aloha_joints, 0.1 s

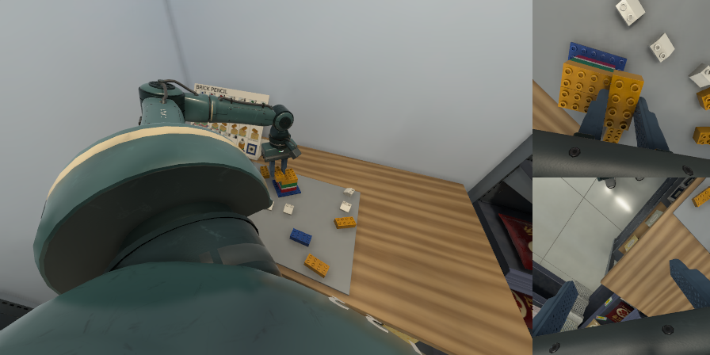R joints 112 35 -80 113 -63 103 -97, 346 -102 388, 0 0 -100, 0 100 0, 110. L joints 55 88 -71 100 87 -75 89, 362 496 115, -1 -2 -100, -98 21 1, 30. Torso joints 499. Base. Head 60 43. Camera 70 72 572, 36 63 -69, 87 -50 0
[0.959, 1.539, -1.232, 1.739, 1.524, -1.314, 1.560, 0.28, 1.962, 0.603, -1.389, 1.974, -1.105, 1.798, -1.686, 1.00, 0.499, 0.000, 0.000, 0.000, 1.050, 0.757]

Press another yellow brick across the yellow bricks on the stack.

[0.978, 1.451, -1.206, 1.634, 1.496, -1.358, 1.481, 0.00, 1.962, 0.604, -1.389, 1.976, -1.104, 1.798, -1.685, 1.00, 0.499, 0.000, 0.000, 0.000, 1.048, 0.757]
